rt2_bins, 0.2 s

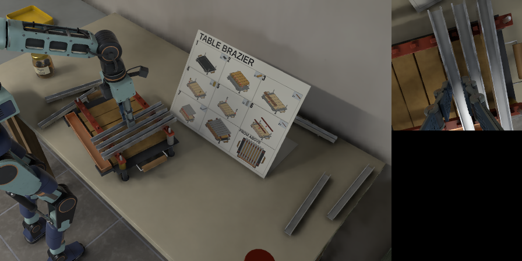R 303 -444 132, 8 -1 -100, -19 -98 0, 21. Base. Camera -168 -1172 963, 51 47 -72, 68 -73 1

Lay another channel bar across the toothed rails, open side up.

0 128 128 126 128 128 128 237 128 128 128
